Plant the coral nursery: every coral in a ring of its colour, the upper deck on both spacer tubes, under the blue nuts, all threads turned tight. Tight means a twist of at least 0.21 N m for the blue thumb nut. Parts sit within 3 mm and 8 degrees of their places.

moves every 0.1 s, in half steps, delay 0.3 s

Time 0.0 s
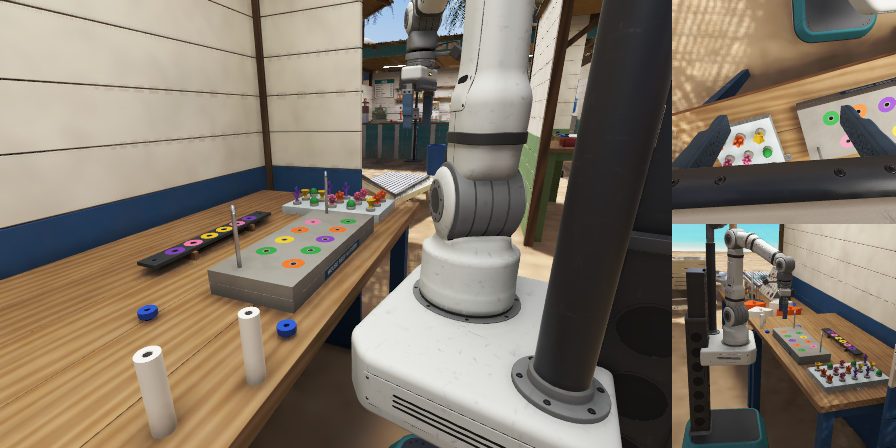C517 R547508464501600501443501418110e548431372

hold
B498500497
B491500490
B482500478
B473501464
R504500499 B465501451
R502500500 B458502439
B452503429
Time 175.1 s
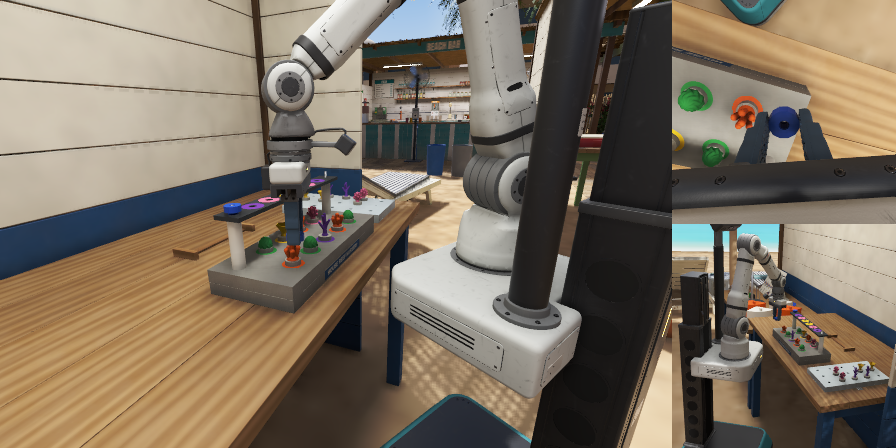C517 R479548385499600500503500400029e550434402

R512470614502424499500
R512472616502424499500
R510474615502422500500
R509476617502422500500
R509478617502422500500
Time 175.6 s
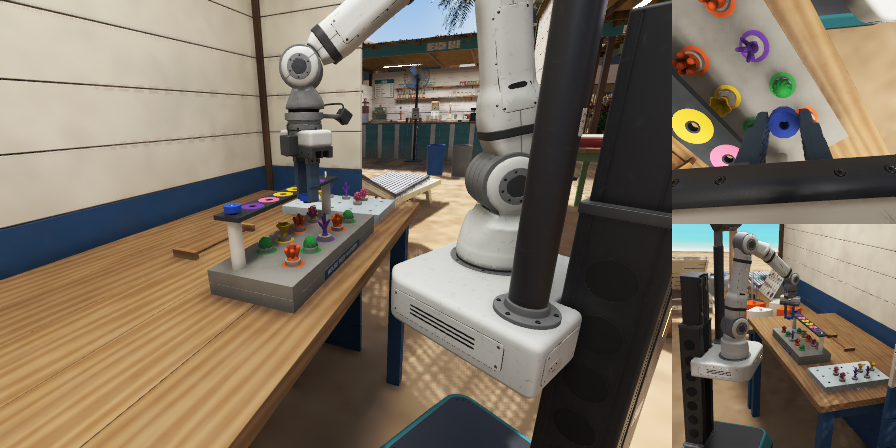C517 R482538417499600500570500429029e563432410

R509480617502422500500
R509482617502422500500
R511484620502422500500
R511486620502422500500
R509486617502424500500
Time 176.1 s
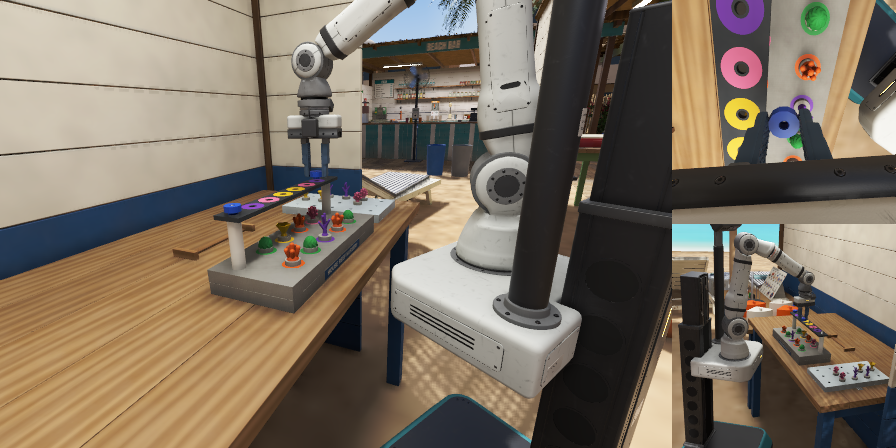C517 R486532447499600500600501491029e563432415

R510488607502430500500
R507490592504440501500
R506494563502458499500
R502496535502476499500
R500500516502488500500
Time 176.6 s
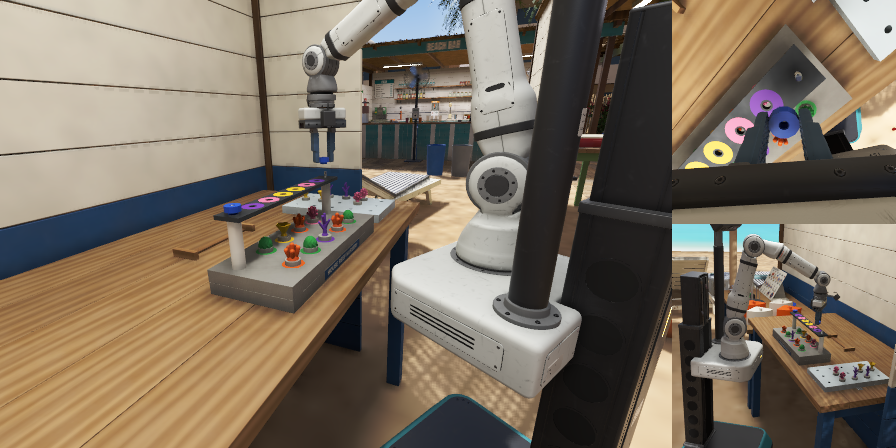C517 R489528475499600500585501552029e558433423

hold
R500500500500500500500
hold
R500502500
R500514500
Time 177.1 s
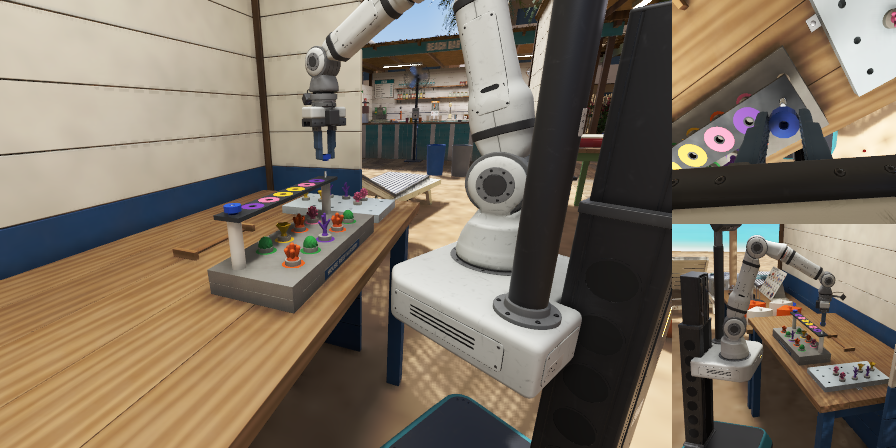C517 R489528480499600501578500562029e556434425

R498528500
R498532500
R500530500
R500524498
R500518500
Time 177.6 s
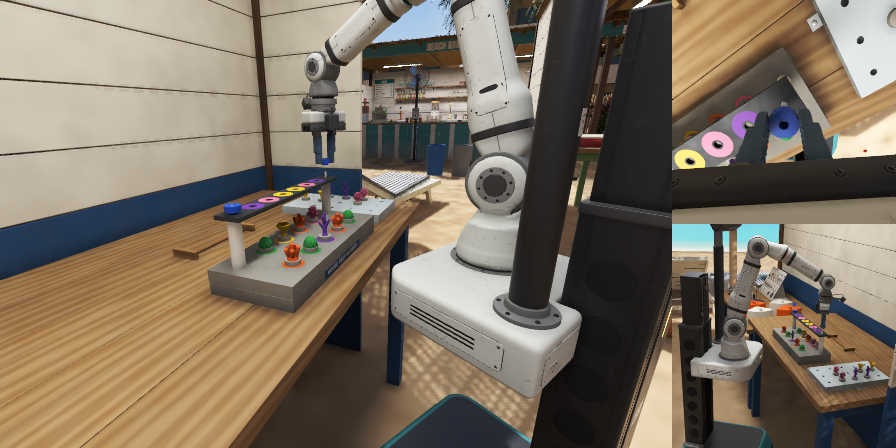C517 R489532480500600501579500562029e555435426

R500516500
R500518500
R500512500
hold
hold
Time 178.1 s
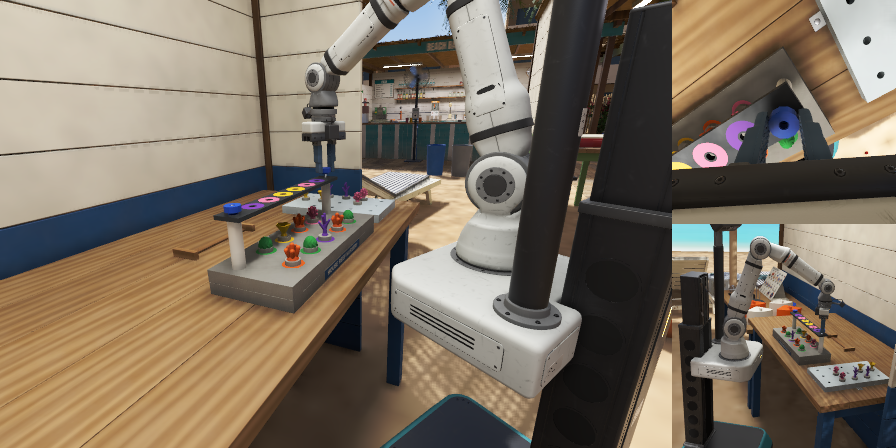C517 R489538480500600501579500562029e553435428

R498502500500546500500
R498502500500592500500
R498502500500614500500
R498502500500618500500
R498502500500618502500
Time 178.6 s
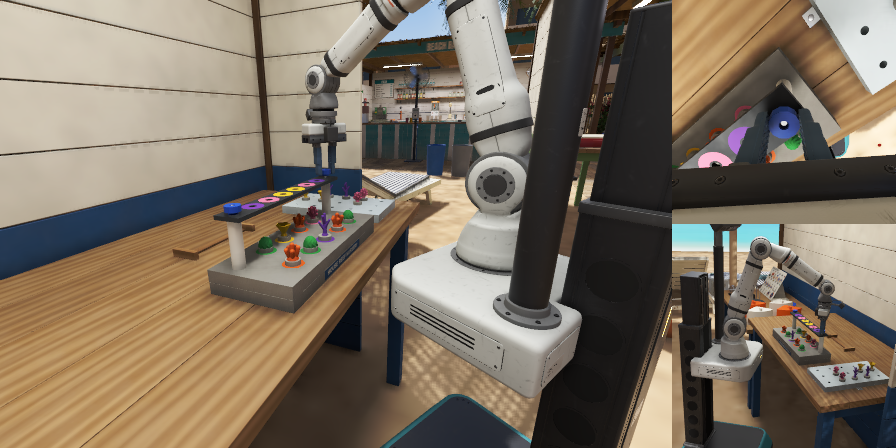C517 R489538480500600501590500544029e553435428

R498502500500618502500
R498502500500616500500
R498502500500616500500
R498502500500618502500
R498502500500618502500
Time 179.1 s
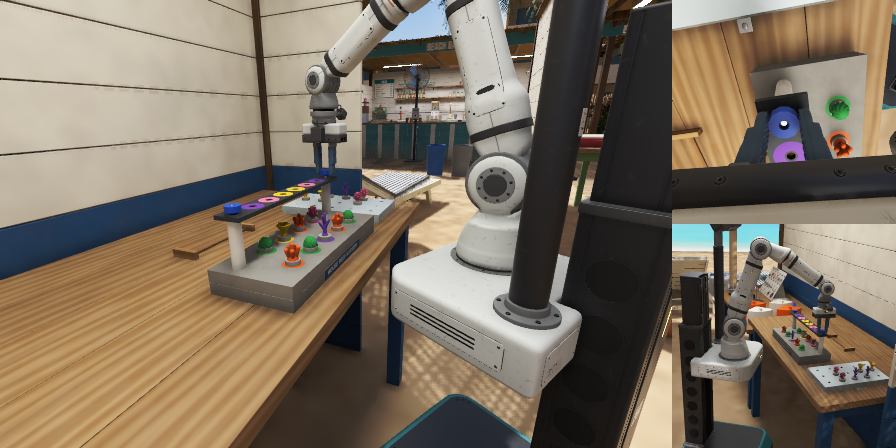C517 R489538480500600501577501437029e553435428

R498502500500618500500
R498502500500616500500
R498502500500616500500
R498502500500618500500
R498502500500618502500
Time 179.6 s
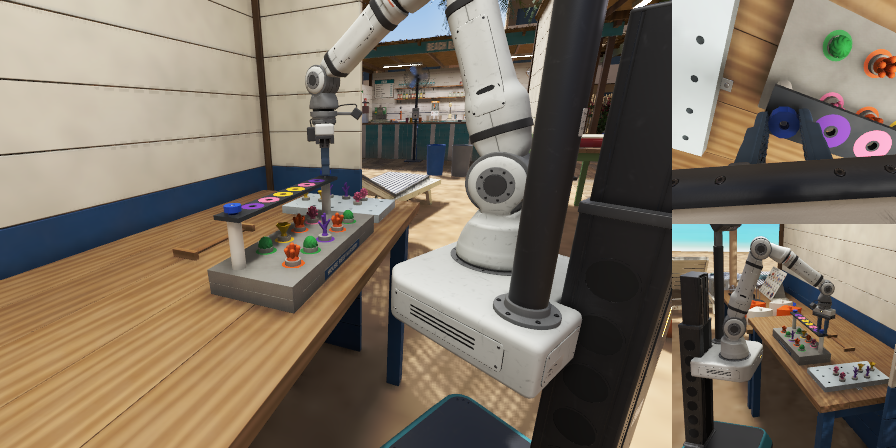C517 R489538480500600501484501401029e553435428

R498502500500618502500
R498502500500616500500
R498502500500616500500
R498502500500618500500
R498502500500618500500
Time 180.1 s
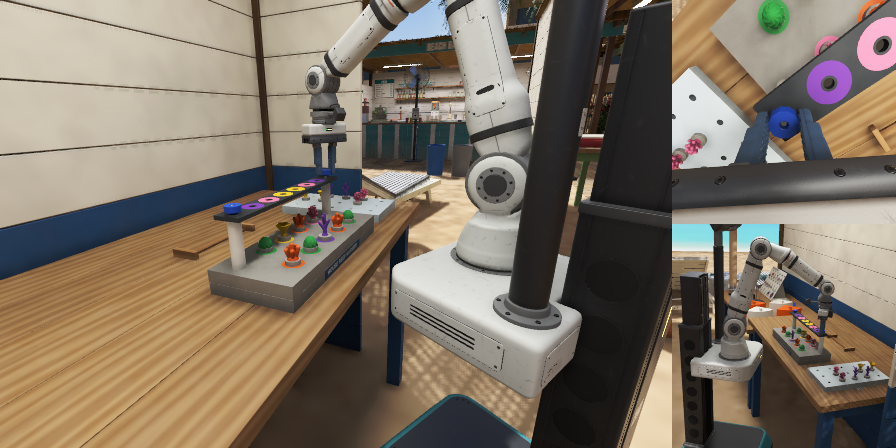C517 R489538480500600501411500455029e553435428

R498502500500618502500
R498502500500616502500
R498502500500616500500
R500502500500618500500
R500502500500618500500
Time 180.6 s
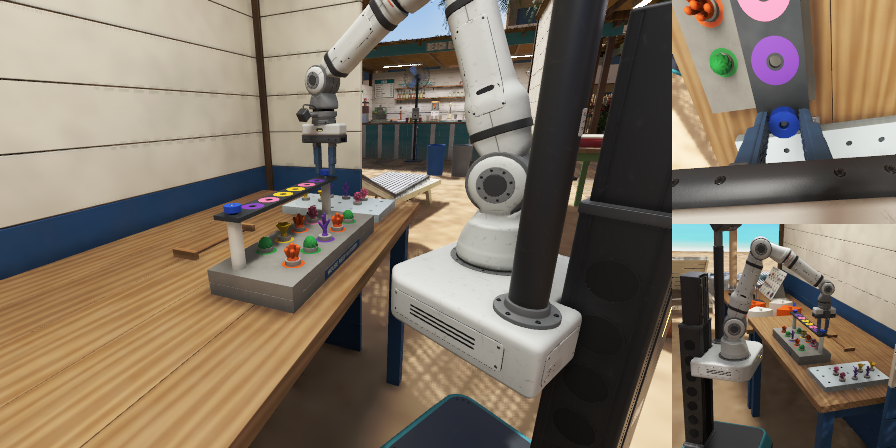C517 R489538480500600501422499563029e553435428

R500502500500618500500
R500502500500616500500
R500502500500610500500
R500502500500572500500
hold
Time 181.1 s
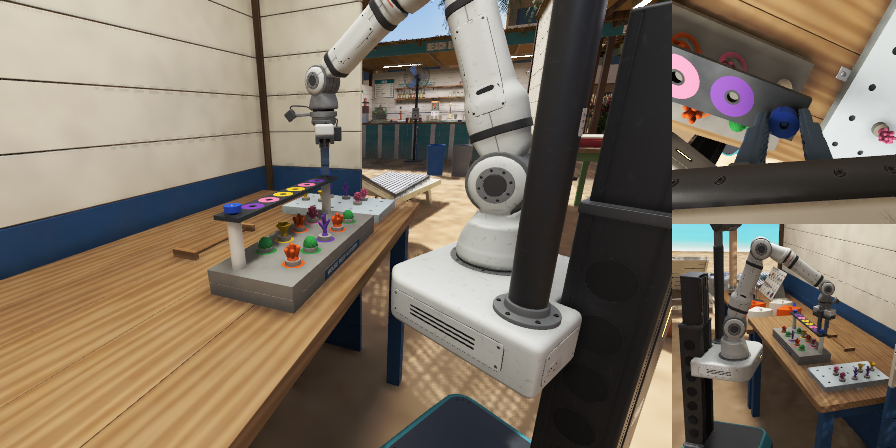C517 R489538480500600501515499599029e553435428

hold
hold
R500502500500500500510
R500502500500502500509
hold
R500500500500500500500
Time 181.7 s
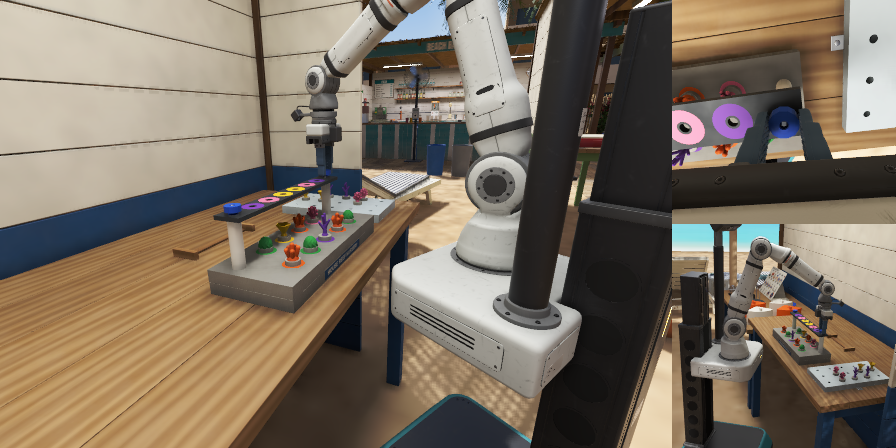C517 R489538480500600501545499590029e553435428

R500500500500472500500
R500500500500426500500
R500500500500392500500
R500498498500380500500
R500498498500378500500
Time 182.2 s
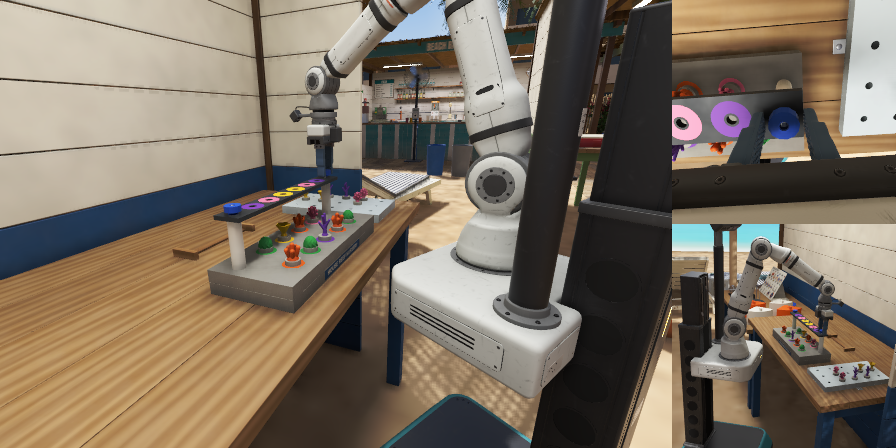C517 R489539480500600501532499595038e552435428

R500500500500376500500
R500500500500376500500
R500500500500378500500
R500500500500378500500
R500500500500378500500
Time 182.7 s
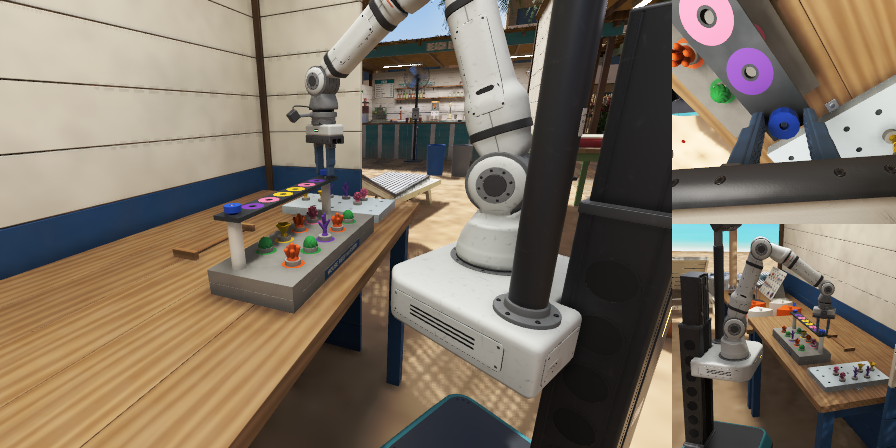C517 R489539480500600501431499573038e552435428

R500500500500378500500
R500500500500378500500
R500500500500376500500
R500500500500376500500
R500498500500378500500
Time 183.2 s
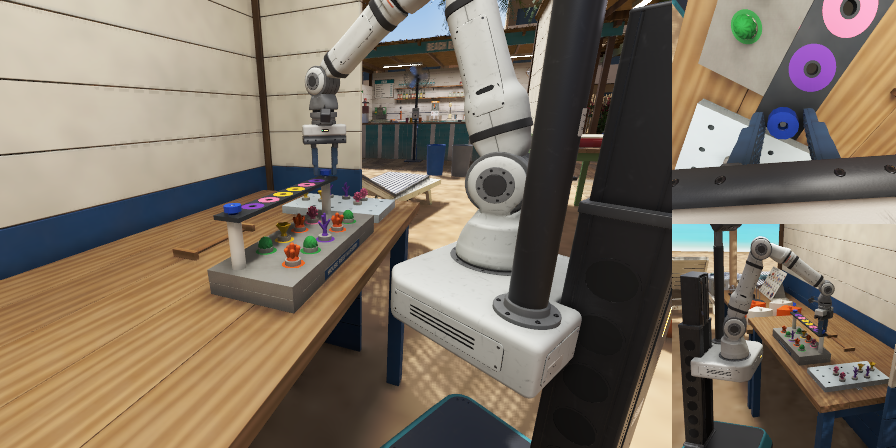C517 R489539480500600501408500461038e552435428

R500498500500378500500
R500500500500378500500
R500500500500376500500
R500500500502376500500
R500500500502378500500
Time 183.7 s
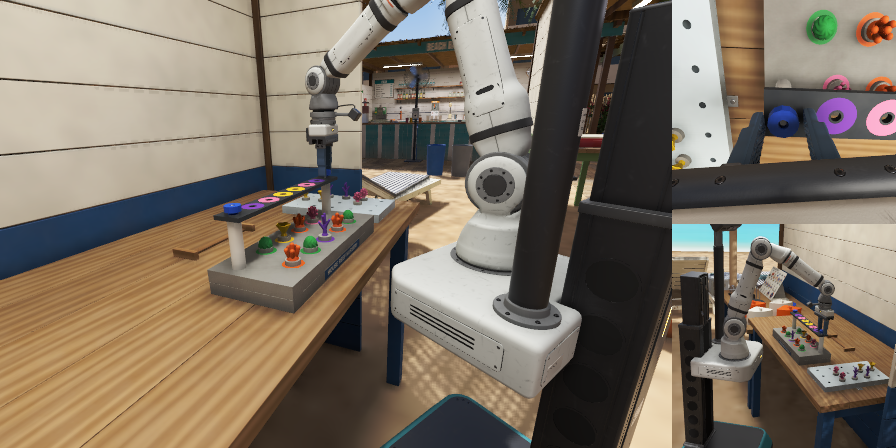C517 R489538480499600501494501400038e552435428

R500500500500378500500
R500500500500378500500
R502500500500378500500
R502498500502378500500
R500498500502376500500
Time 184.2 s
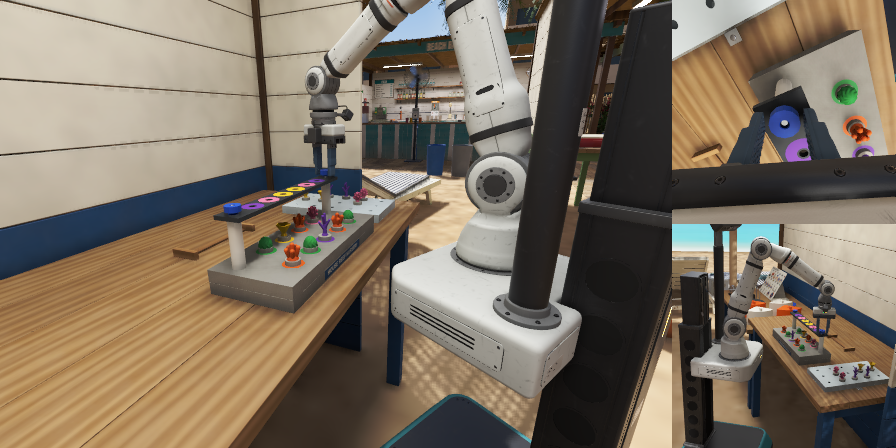C517 R489539480499600501587501450038e552435428

R500500500500376500500
R500500500500404500480
R500500500500452500500
R500500498500486500500
hold
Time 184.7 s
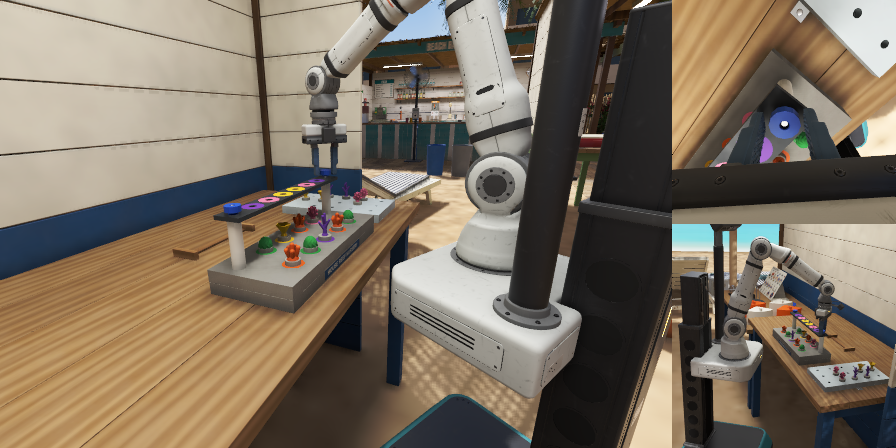C517 R489539480499600501587500550038e553435428

R498500500
hold
R498500500500528500500
R498500500500574500500
R498500500500610500500
R498500500500622500500
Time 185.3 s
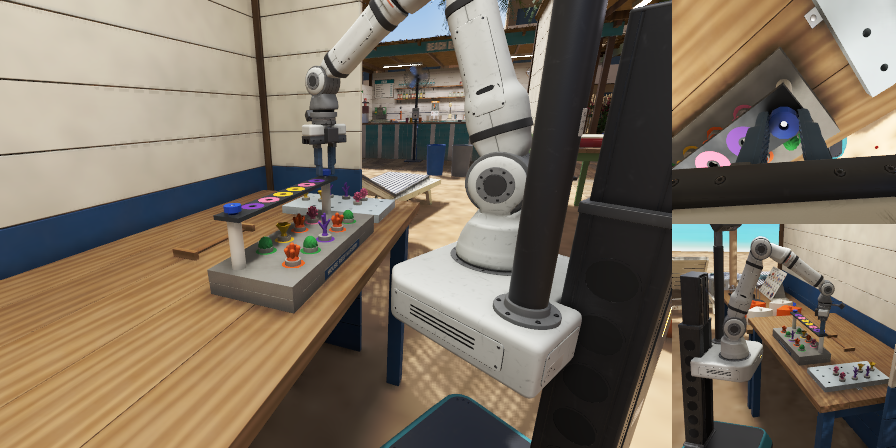C517 R489538480500600501584500554028e553435428

R498500500500624500500
R498500500500626500500
R498500500500626500500
R498500500500626500500
R498500500500624500500
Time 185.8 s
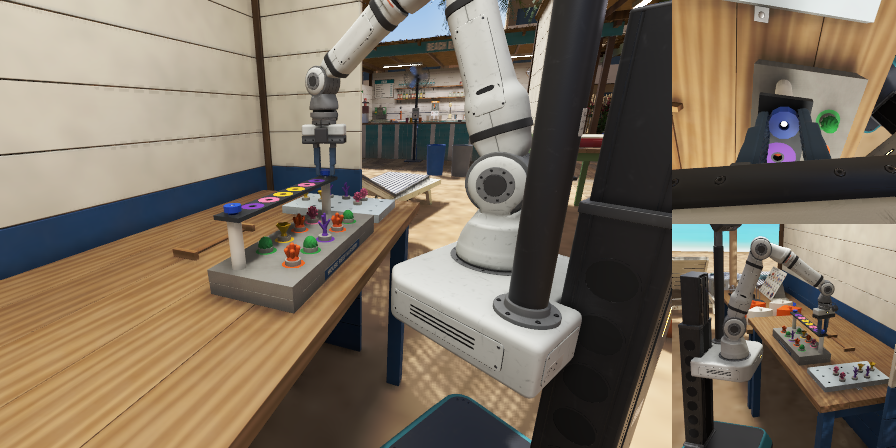C517 R489539480500600501592501460028e553435428

R498500500500624502500
R498500500500626502500
R498500500500626500500
R498500500500624500500
R498500500500624502500
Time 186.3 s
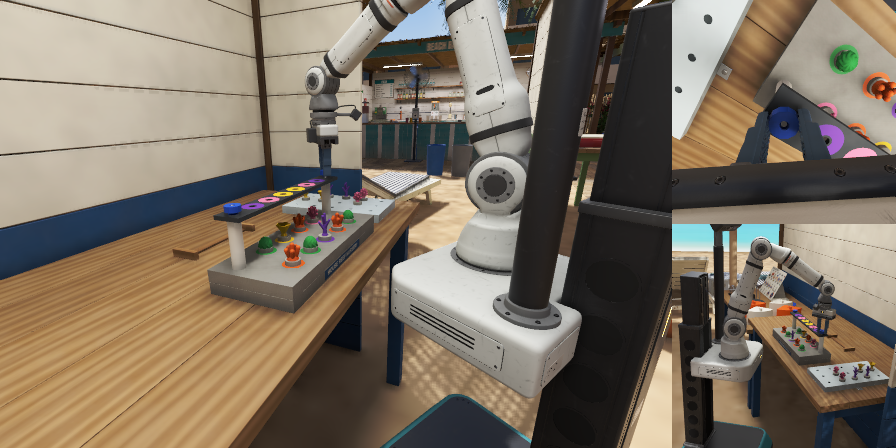C517 R489539480500600501505501400028e553435428

R498500500500624500500
R498500500500624500500
R498500500500622502500
R498500500500622502500
R498500500500624500500
